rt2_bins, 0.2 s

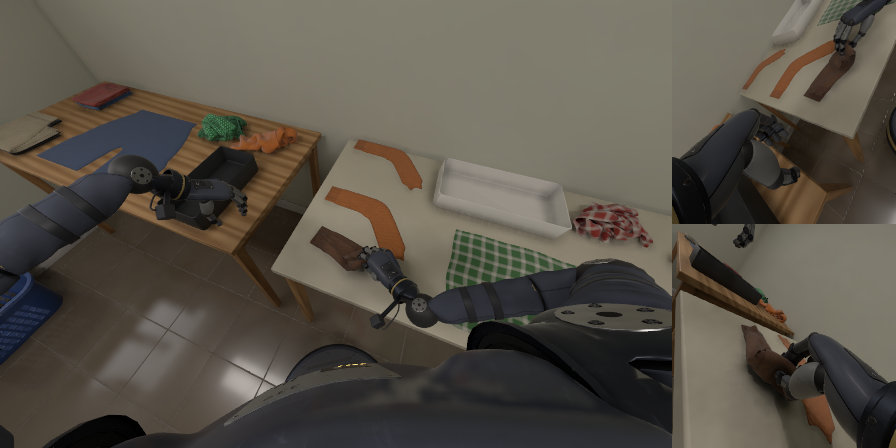R 390 -163 837, 53 16 -83, 80 24 56, 4, tips 18 45 121, 22 65 126, 5 63 125, -13 57 122, -27 58 110. L 541 191 977, -1 0 -100, -39 92 0, 50, tips 15 -14 124, 21 -79 126, 4 -79 125, -13 -79 122, -28 -82 109. Base. Head -12 55. Camera 121 -15 1468, 56 -12 -82, -21 -98 0

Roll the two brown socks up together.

0 128 129 133 125 144 129 255 128 129 128 128 128 128 128 127 128 128 128 128 128 128 128 128 128 128 128 128 128 121 128 128 128 128 128 128 128 128 128 128 128 128 128 128 128 128 128 128 128 128
